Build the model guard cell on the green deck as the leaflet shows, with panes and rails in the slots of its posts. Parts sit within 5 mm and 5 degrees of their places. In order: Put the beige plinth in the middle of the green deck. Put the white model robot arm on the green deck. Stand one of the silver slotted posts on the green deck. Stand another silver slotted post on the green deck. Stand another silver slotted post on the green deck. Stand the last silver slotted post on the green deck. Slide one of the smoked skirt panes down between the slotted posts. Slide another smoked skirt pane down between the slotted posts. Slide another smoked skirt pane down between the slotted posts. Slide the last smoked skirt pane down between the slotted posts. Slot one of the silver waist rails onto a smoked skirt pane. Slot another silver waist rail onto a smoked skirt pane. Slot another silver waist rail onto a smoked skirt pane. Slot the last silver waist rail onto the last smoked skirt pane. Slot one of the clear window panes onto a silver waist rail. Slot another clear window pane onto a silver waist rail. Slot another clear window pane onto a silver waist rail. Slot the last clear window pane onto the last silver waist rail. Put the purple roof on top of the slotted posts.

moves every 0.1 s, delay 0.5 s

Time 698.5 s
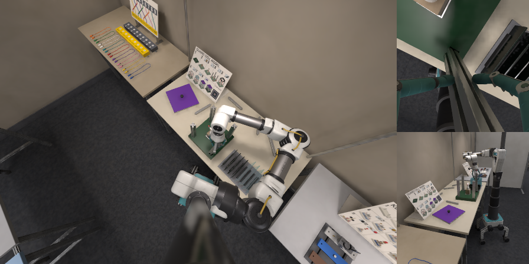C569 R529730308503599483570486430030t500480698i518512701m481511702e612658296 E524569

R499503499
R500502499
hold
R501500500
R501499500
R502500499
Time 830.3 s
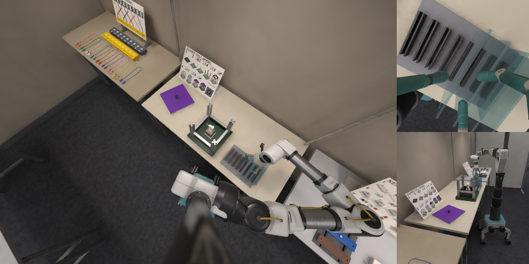C569 R589741283500600500575500434047t500470699i525515700m474515699e646651218 E524569

R499526501t500504500i496498500m504498500
R499524500t500504500i496498500m504498500e500504502
R498519499500500500500t500504500i496498500m504498500
R498511499t500504500i496498500m504498500
Rt500504500i496498500m504498500
Rt500504500i496498500m503498500
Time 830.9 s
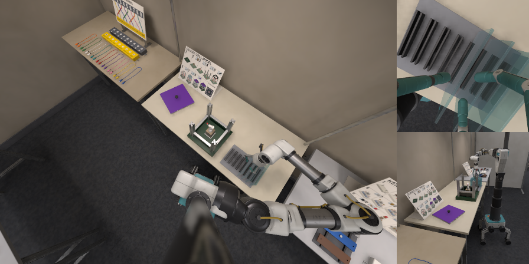C569 R589747283500600500575500434037t500474699i521512699m478513699e646652220 E524569

Rt500504500i496498500m503498500
Rt500504500i496497500m503498500
Rt500504500i496497500m503498500
Rt500504500i496497500m503498500
Rt500504500i496498500m503498500
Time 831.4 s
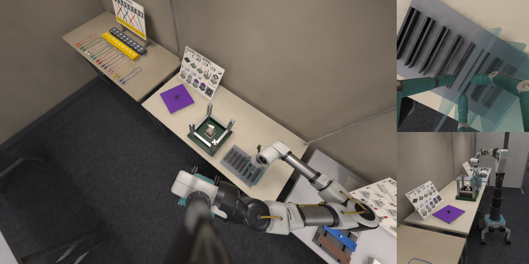C569 R589752283500600500575500434024t500481699i515509699m485509699e646653222 E524569

Rt500504500i496498500m503498500
Rt500504500i496498500m503498500
Rt500499500i500499500m503498500
Rt500499500m504498500
Rm504498500
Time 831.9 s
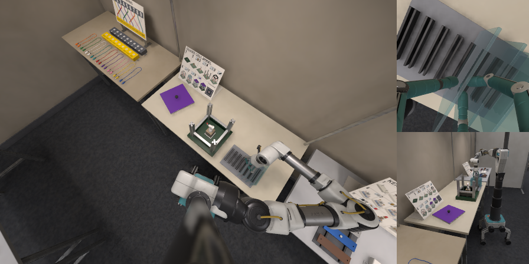C569 R589752283500600500575500434012t500487699i510505699m489507699e646653222 E524569

Rm504498500
Rm504497500
Rt500504499i495498498m503497498
Rt500509497i489494495m509494495
Rt500514495i483491492m515491492
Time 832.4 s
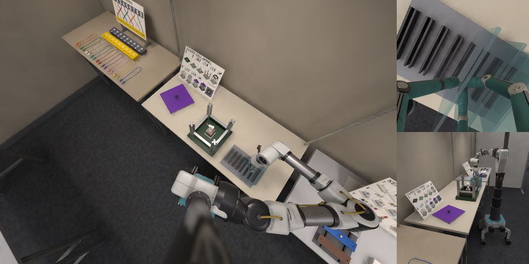C569 R589752283500600500575500434006t500488700i508504700m494504699e646653222 E524569

R498496500i484490493m516490492
R498488500t500513495i484491493
R498481500
R499475500
R498469499
R498460500
R498450500
